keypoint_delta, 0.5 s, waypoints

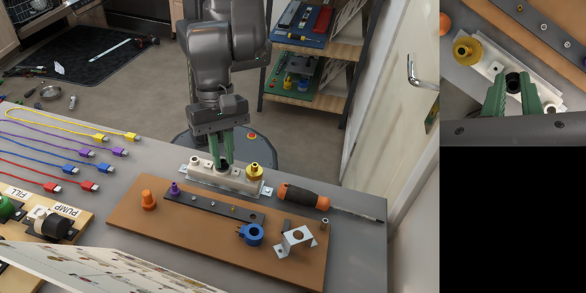R 5 462 470, 10 96 -27, -93 0 -36, 16. Camera 527, 0 67 74, 100 0 0

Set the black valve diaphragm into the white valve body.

R500512499495501500503501503
